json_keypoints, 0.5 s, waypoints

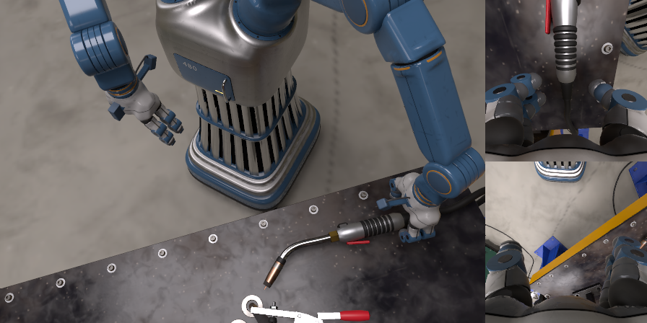R 442 71 247, 0 0 -100, 0 100 0, 115, tips 0 -72 116, 15 70 117, -15 70 117. L 323 614 89, 8 -9 -99, -72 -69 1, 60, tips 0 42 116, 15 -41 117, -15 -41 117. Camera 677 521 976, -31 -28 -91, -50 86 -10
{"right": {"points": [442.3, 70.7, 367.0, 442.3, 3.5, 247.0, 442.2, 138.1, 247.1], "thumb": [0.0, -71.6, 115.8], "index": [15.3, 70.4, 117.4], "middle": [-15.3, 70.4, 117.4]}, "left": {"points": [314.1, 624.2, 208.3, 294.5, 585.9, 89.3, 352.2, 641.5, 88.9], "thumb": [0.0, 41.9, 115.9], "index": [15.2, -40.8, 117.3], "middle": [-15.2, -40.8, 117.3]}}

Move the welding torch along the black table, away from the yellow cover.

{"right": {"points": [441.9, 70.4, 367.4, 442.0, 3.1, 247.4, 441.9, 137.7, 247.4]}, "left": {"points": [313.6, 627.1, 203.8, 293.6, 589.0, 84.6, 352.7, 645.3, 84.6], "thumb": [0.0, 43.3, 116.0], "index": [15.2, -41.9, 117.4], "middle": [-15.2, -41.9, 117.4]}}
